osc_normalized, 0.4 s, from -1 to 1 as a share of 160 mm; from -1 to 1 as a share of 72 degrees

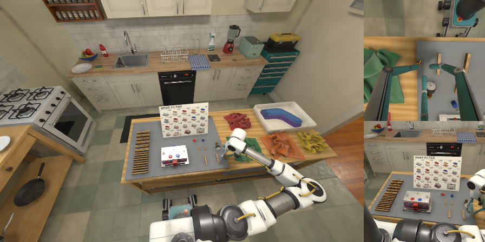R 414 -398 72, -1 0 -100, 49 87 -1, 32, tips 0 -22 200, 19 11 199, -19 11 199. Base. Camera 84 -19 1004, 60 -7 -79, -11 -99 -1

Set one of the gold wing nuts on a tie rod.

[-0.003, -0.056, -0.023, 0.002, -0.002, 0.016, 0.64, 0.000, 0.000, 0.000, 0.000, 0.000, 0.000, 0.000, 0.000, 0.000, 0.000, 0.000, 0.000]
